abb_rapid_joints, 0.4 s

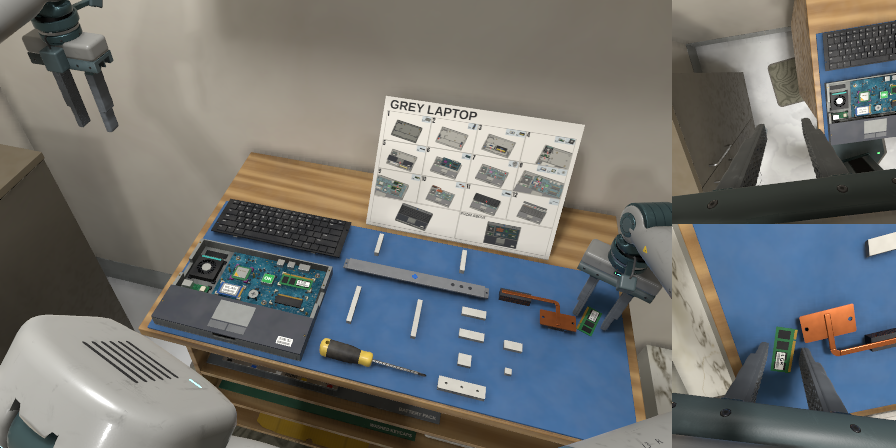R joints 95 75 -99 82 -88 86 -140, 554 -636 848, 0 0 -100, 55 84 0, 44. L joints 125 33 -112 60 116 -103 14, 700 334 1154, 0 0 -100, -19 -98 0, 50. Torso joints 607. Base. Camera -56 -180 1696, 69 6 -72, 8 -100 0
T_ROB_R: MoveAbsJ [95.2,74.8,-98.9,82.1,-88.0,86.2,-139.5], vmax, fine, tool0;
T_ROB_R: g_MoveTo 43.9;
T_ROB_L: MoveAbsJ [124.6,32.6,-111.6,59.9,115.7,-102.9,13.6], vmax, fine, tool0;
T_ROB_L: g_MoveTo 49.6;
Set_torso [606.7];
Set_base [0.0,0.0,0.0];

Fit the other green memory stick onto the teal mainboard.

T_ROB_R: MoveAbsJ [94.2,74.9,-99.1,82.2,-88.1,85.0,-139.5], vmax, fine, tool0;
Set_base [0.0,0.1,0.0];
